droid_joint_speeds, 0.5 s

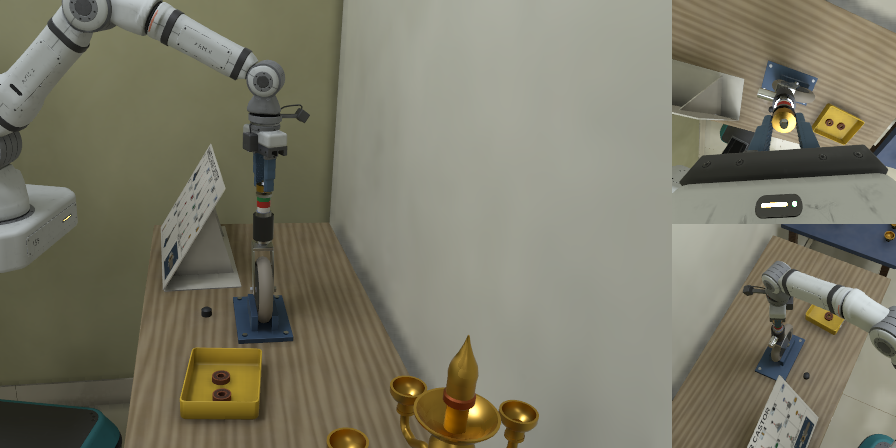R joints 1 35 80 0 65 141, 674 -6 326, 0 0 -100, 63 -78 0, 33. Torso joints 513. Camera 893 -1371 767, -4 93 -36, 100 7 6

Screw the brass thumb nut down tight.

[0.00, 0.00, 0.01, -0.01, 0.00, 0.66, 0.57, 0.000]
